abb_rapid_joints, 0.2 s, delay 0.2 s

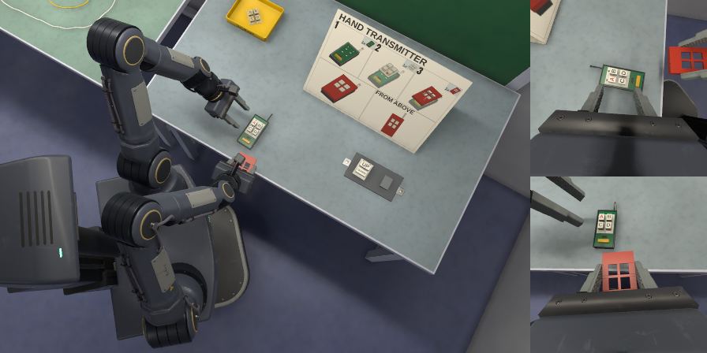R joints -87 61 -34 120 142 19 55, 314 191 68, 38 50 -78, 79 -61 0, 56. L joints 55 14 5 128 46 31 47, 337 345 75, 45 -37 -81, -63 -78 0, 55. Torso joints 502. Base. Camera 308 -131 1348, 5 21 -98, 98 -21 0
T_ROB_R: MoveAbsJ [-86.5,60.7,-34.4,119.8,141.7,19.3,55.2], vmax, fine, tool0;
T_ROB_R: g_MoveTo 56.4;
T_ROB_L: MoveAbsJ [54.5,14.1,4.8,128.3,46.3,31.1,47.0], vmax, fine, tool0;
T_ROB_L: g_MoveTo 54.9;
Set_torso [502.0];
Set_base [0.0,0.0,0.0];

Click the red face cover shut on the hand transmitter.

T_ROB_R: MoveAbsJ [-81.7,66.8,-28.8,103.4,141.7,8.9,60.0], vmax, fine, tool0;
T_ROB_R: g_MoveTo 46.5;
T_ROB_L: MoveAbsJ [65.4,4.2,-3.6,130.9,46.5,41.5,42.8], vmax, fine, tool0;
Set_base [0.1,0.1,0.0];
